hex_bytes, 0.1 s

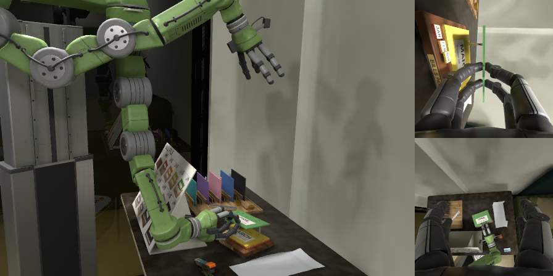R 165 15 1059, 51 83 21, 31 5 -95, 126, tips 18 -74 147, 18 74 147, -18 74 147, -18 -74 147. L 93 488 1065, 79 14 60, 11 -99 9, 0, tips 18 6 146, 18 -7 146, -18 -6 146, -18 7 145. Base. Camera 578, 0 20 98, 100 -2 0

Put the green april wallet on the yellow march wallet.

8008008008008008000008008008008008008008008008008008008008007DB80C811803803FFF800800800800800800800800800800800800800800800
